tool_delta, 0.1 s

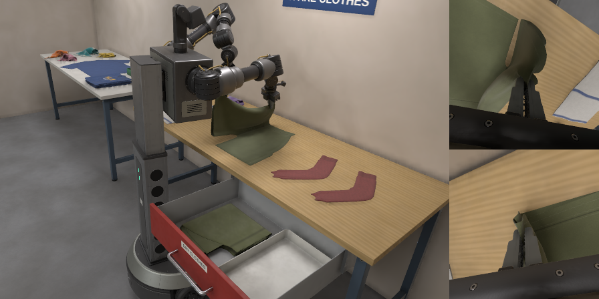R 303 647 1938, 16 91 39, 61 22 -76, 5. L 25 517 1736, -5 99 14, -78 -13 61, 4. Base. Camera 968, 2 44 90, 100 -4 0

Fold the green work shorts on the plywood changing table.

R498489499502501500495 L494521498494496513496 B500500500
